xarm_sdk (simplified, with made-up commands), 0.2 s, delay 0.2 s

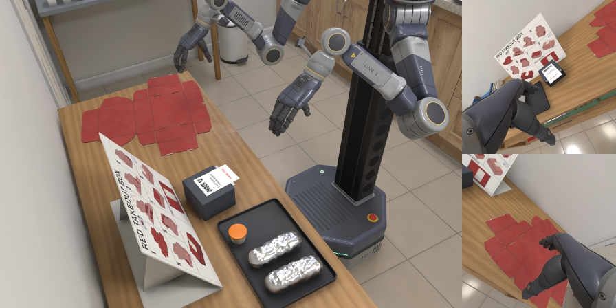R 512 -285 191, 0 0 -100, 100 0 0, 96, tips 15 -12 123, 21 106 124, 4 106 125, -13 107 122, -28 104 102. L 457 215 233, 0 -1 -100, -100 0 0, 96, tips 15 12 123, 21 -106 124, 4 -106 125, -13 -107 122, -28 -104 102. Base. Camera 998 913 916, -33 -66 -67, -87 50 -6
right.set_servo_cartesian([511.7, -285.2, 191.1, 179.9, 0.3, 90.0])
right.set_gripper_position(850)
right.move_thumb(15.0, -12.0, 123.1)
right.move_index(21.1, 105.6, 124.2)
right.move_middle(4.0, 106.3, 125.3)
right.move_ring(-12.5, 106.7, 121.6)
right.move_little(-28.1, 104.3, 102.2)
left.set_servo_cartesian([457.1, 214.9, 232.7, -179.9, -0.3, -90.0])
left.set_gripper_position(850)
left.move_thumb(15.0, 12.0, 123.1)
left.move_index(21.1, -105.6, 124.2)
left.move_middle(4.0, -106.2, 125.3)
left.move_ring(-12.5, -106.9, 121.5)
left.move_little(-28.1, -104.4, 102.2)
base.move(0.0, 0.0, 0.0)

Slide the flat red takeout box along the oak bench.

right.set_servo_cartesian([517.3, -291.2, 186.2, 180.1, 0.0, 90.0])
left.set_servo_cartesian([462.9, 208.8, 230.9, -180.1, -0.1, -90.0])
base.move(56.2, -65.0, -7.6)
